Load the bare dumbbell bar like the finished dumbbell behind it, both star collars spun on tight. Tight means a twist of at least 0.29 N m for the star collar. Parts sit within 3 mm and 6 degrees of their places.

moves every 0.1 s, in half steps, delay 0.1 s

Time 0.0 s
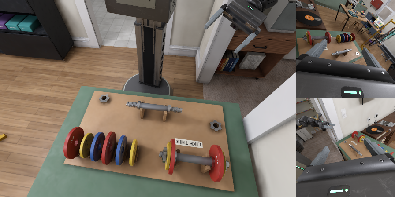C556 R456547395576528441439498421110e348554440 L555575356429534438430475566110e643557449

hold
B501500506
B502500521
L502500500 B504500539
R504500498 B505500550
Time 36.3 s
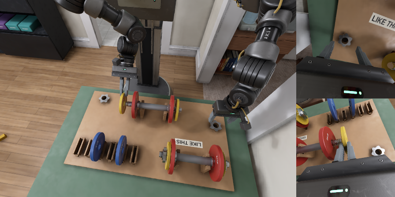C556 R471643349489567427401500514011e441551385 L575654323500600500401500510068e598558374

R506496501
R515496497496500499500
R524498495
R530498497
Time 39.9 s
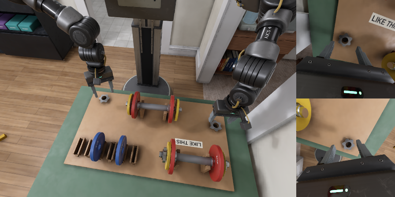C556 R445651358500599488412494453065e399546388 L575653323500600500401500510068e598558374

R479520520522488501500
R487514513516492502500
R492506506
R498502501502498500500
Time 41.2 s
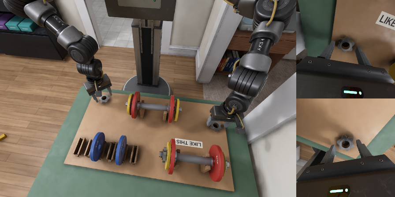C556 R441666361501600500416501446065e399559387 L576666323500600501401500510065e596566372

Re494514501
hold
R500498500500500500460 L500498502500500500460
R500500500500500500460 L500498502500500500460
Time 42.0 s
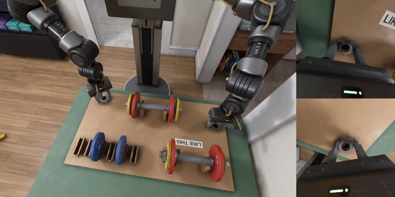C556 R441668361500600500416500446050e399561387 L576668323500600500401500510050e596567372

R500500500500500500490 L500500500500500500490
R500500500500500500490
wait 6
L500502500
hold
hold
R500482500 L500484502
R502466499499498498500 L498468501499500504500
R507456496493490494500 L485456503499500512500
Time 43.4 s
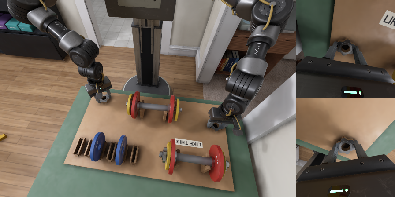C556 R441667361500600500416500446050e399560387 L576667323500600500401500510050e596567373

R512460493490480491500 L471456508497498522500
R517474490486474489500 L460468513495498532500
R520486486485470486500 L454480514495496538500
R524492485483468484500 L452488513497496540500
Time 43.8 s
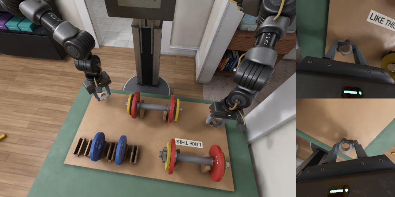C556 R443660360506600494422501437050e395555388 L571659324487599498401487510050e603563376

R522492485483468484500 L450488511497496540500
R522494487481470483500 L452486513497498540500
R522492487481470483500 L452484513499498541500
R521492489483468484500e473504512 L454484514502498542500
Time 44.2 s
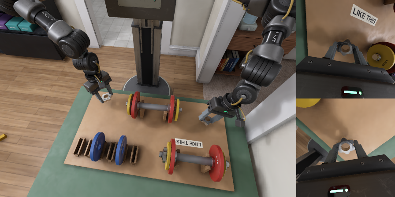C556 R448658356521597484440500420050e387557391 L560657327457590495410458508050e614569384

R520490486483468486500 L458486513505498540500
R522492487481468485500 L462488512507498539500
R521492489481468485500 L463488510507500539500
R521492491481470483500 L463486510509502539500
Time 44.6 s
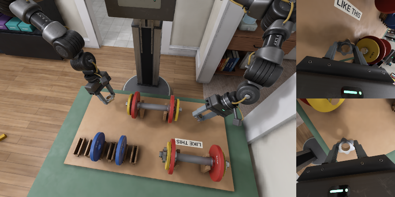C556 R453657354535591478460494409050e382558393 L552654329434575497425434505050e617575387

R519492488481470485500 L465486510511502540500
R519492488479470485500 L469488509514500538500
R519490488479470485500 L473490508514500536500
R517492490477472486500 L475490509516500535500
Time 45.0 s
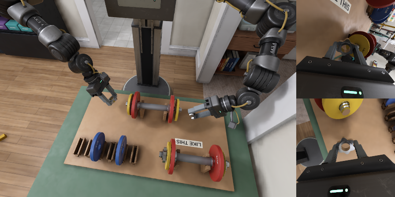C556 R457655351549584475479484404050e377563396 L545652331417555503445417499050e617583388

R517492490475474486500 L475490509518502535500
R516492492475474486500 L480492508521502534500
R516492492475474486500 L482494506521500534500
R514492491475472486500 L484494507523500532500
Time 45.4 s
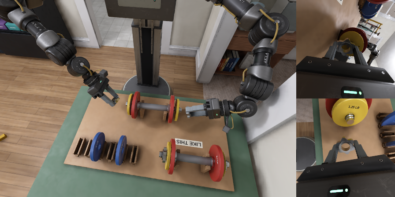C556 R460654349561574472495469405050e374568398 L540650332406533510466407487050e612592388

R514492491475472486500 L486494505523500532500
R516492492475474486500 L488494505522502530500
R516492492475474486500 L488496505520502529500
R516492493475474486500 L491496504515500522500
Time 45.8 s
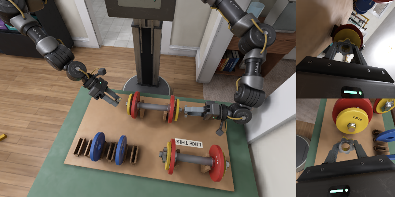C556 R464653347573562473509452413050e372573399 L538649333401510514486405472050e606602387

R514492493473476485500 L495498503511500515500
R514492493473478485500e504526501 L498498501504500507500
R512492495471478485500e506526499
R512492495469480482500 L500498500
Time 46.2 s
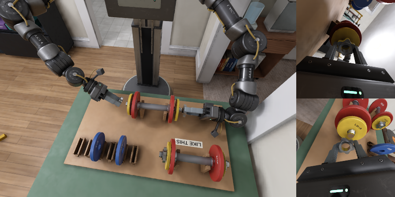C556 R467651345583550476517435426050e373578400 L537649334401500514495406466050e604605387

R512496495470482480500
R512494495470486480500
R510496494470488480500
R509496496468488480500
